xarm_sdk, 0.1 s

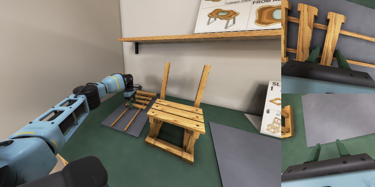R 456 -214 150, 55 16 -82, 27 -96 -1, 52. L 624 536 29, 8 -20 -98, -94 -35 -1, 53. Base. Head 43 26. Camera 202 63 435, 66 61 -44, 68 -73 0
right.set_servo_cartesian([455.7, -214.2, 149.9, -179.5, -34.7, 15.7])
right.set_gripper_position(400)
left.set_servo_cartesian([623.8, 536.1, 29.2, -179.5, -12.2, -69.8])
left.set_gripper_position(407)
base.move(0.0, 0.0, 0.0)
head.move(43.1, 26.1)

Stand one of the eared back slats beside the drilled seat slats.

right.set_servo_cartesian([455.6, -214.1, 149.9, -179.5, -34.7, 15.7])
left.set_servo_cartesian([623.9, 536.1, 29.7, -179.5, -12.2, -69.8])
left.set_gripper_position(98)
base.move(-0.1, 0.1, 0.0)
head.move(42.9, 26.1)
